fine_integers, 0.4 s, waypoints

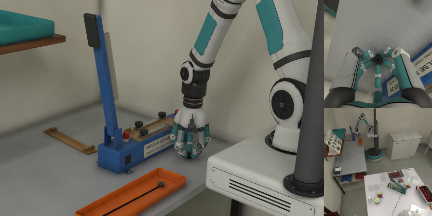R 460 -119 824, 0 0 -100, 96 -28 0, 31, tips 0 -23 146, 23 -7 146, 14 19 146, -14 19 147, -22 -7 146. Base. Camera -454 1107 1498, 61 -72 -33, -75 -66 5
46004,-11905,82404,-25116,-18828,-13,3082,0,-2316,14643,2258,-737,14638,1404,1905,14648,-1361,1905,14652,-2241,-747,14614,0,0,0

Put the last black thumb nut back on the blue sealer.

45988,-11875,81684,-25139,-18832,-41,512,0,-840,14008,350,-89,13706,192,228,13712,-140,198,13726,-397,-124,13757,-1,6,0
